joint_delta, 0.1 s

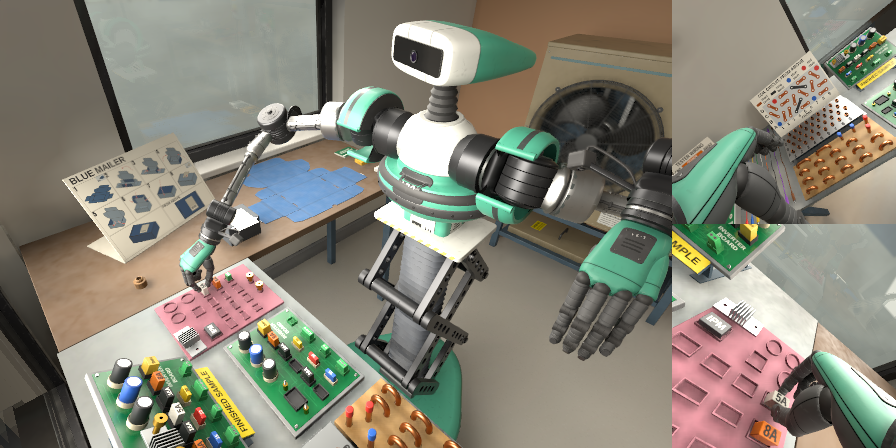R joints 72 72 -96 95 50 -33 47, 516 -373 29, 0 0 -100, 100 0 0, 3, tips 15 33 124, 16 59 126, 6 43 73, -10 40 65, -21 39 59. L joints 112 115 -69 130 99 -88 16, 297 420 394, 0 -1 -100, -100 0 0, 96, tips 15 12 123, 21 -106 124, 4 -106 125, -13 -107 122, -28 -104 102. Torso joints 308. Base. Camera 775 449 783, -56 -60 -57, -73 69 0

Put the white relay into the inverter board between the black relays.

R518518512530519471485497t500506499i501496499m500500497r500500498l500500498 L500501500500501500499500 B500500500
